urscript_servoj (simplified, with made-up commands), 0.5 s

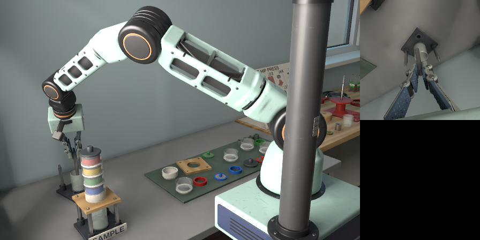R joints -49 54 -31 73 5 43 53, 662 267 954, 40 -18 -90, 40 92 -1, 11. Torso joints 388. Base. Camera -412 620 1436, 76 -55 -34, -60 -80 -3
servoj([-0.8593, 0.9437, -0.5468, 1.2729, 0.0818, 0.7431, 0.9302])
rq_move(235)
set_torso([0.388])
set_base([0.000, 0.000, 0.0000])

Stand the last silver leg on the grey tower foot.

servoj([-0.8614, 1.0333, -0.5306, 1.2536, 0.0952, 0.6731, 0.9697])
rq_move(240)
set_base([0.000, 0.000, -0.0002])
